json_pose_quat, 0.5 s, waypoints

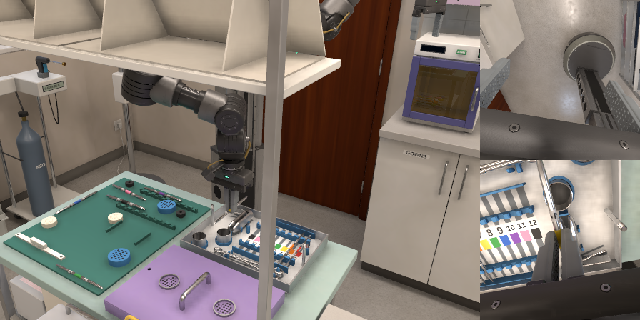R 429 -386 109, 0 0 -100, -91 -41 0, 6. L 400 411 511, 0 0 -100, 0 -100 0, 110. Base. Camera 1314 -957 760, -75 50 -43, 55 83 1
{"right": {"position": [0.429, -0.386, 0.109], "rotation": [0.001, -0.839, 0.544, 0.003], "gripper": 0.006}, "left": {"position": [0.400, 0.411, 0.511], "rotation": [0.000, -1.000, -0.001, 0.000], "gripper": 0.110}, "base": [0.000, 0.000, 0.000]}

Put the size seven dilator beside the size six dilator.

{"right": {"position": [0.550, -0.299, 0.093], "rotation": [0.001, -0.839, 0.544, 0.000], "gripper": 0.000}, "left": {"position": [0.399, 0.411, 0.511]}}
